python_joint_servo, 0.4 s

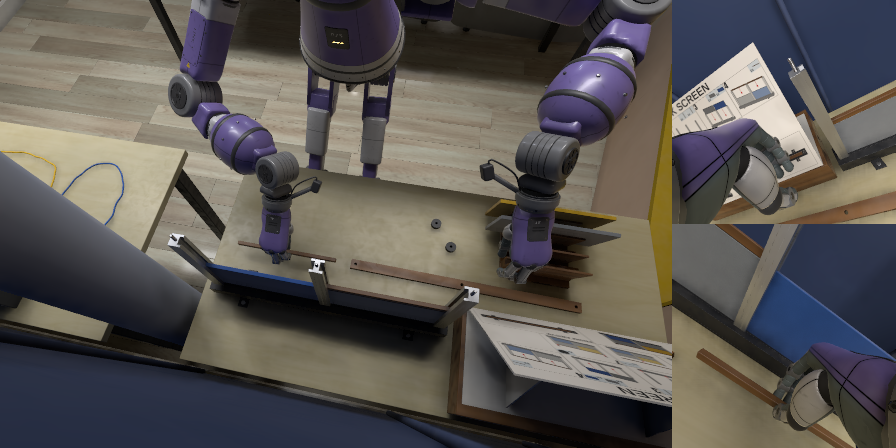R joints 54 25 -63 101 7 -76 64, 479 -40 801, 0 0 -100, 100 1 0, 4, tips 15 38 124, 23 57 125, 6 57 125, -10 40 62. L joints 90 86 -84 111 54 -51 52, 468 418 963, 0 0 -100, -97 -23 0, 19, tips 15 -30 124, 24 -64 126, 6 -64 125, -10 -40 66. Torso joints 471. Base. Camera 762 183 1657, -40 -13 -91, -22 97 -4
right.servo_j([0.937, 0.435, -1.108, 1.761, 0.127, -1.334, 1.117])
right.gripper.move(0.004)
right.move_thumb(0.015, 0.038, 0.124)
right.move_index(0.023, 0.057, 0.125)
right.move_middle(0.006, 0.057, 0.125)
right.move_ring(-0.010, 0.040, 0.062)
left.servo_j([1.577, 1.509, -1.461, 1.941, 0.943, -0.884, 0.916])
left.gripper.move(0.019)
left.move_thumb(0.015, -0.030, 0.124)
left.move_index(0.024, -0.064, 0.126)
left.move_middle(0.006, -0.064, 0.125)
left.move_ring(-0.010, -0.040, 0.066)
torso.move(0.471)
base.move(0.000, 0.000, 0.000)

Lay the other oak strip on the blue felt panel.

right.servo_j([1.092, 0.444, -1.037, 1.893, 0.294, -1.543, 1.058])
right.gripper.move(0.000)
right.move_thumb(0.016, 0.051, 0.119)
right.move_index(0.022, 0.050, 0.122)
right.move_middle(0.006, 0.051, 0.121)
right.move_ring(-0.010, 0.041, 0.057)
left.gripper.move(0.020)
left.move_ring(-0.010, -0.040, 0.065)
